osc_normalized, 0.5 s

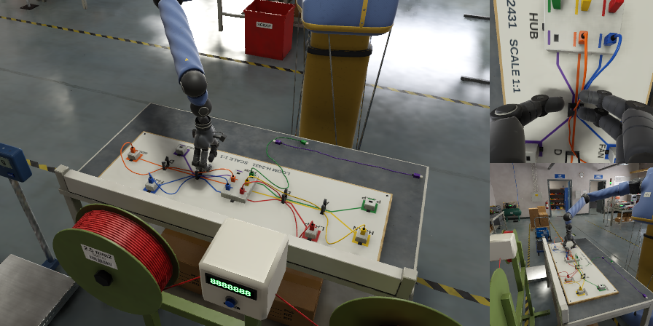R 710 -515 85, 1 5 -100, 97 -25 0, 21, tips 0 -23 159, 15 21 160, -15 21 160. Base. Camera 1975 -197 1184, -76 -10 -64, -13 99 0

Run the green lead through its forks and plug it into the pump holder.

[0.000, -0.004, 0.108, 0.000, 0.000, 0.000, 0.72, 0.000, 0.000, 0.000, 0.000, 0.000, 0.000, 0.000, 0.000, 0.000, 0.000, 0.000, 0.000]
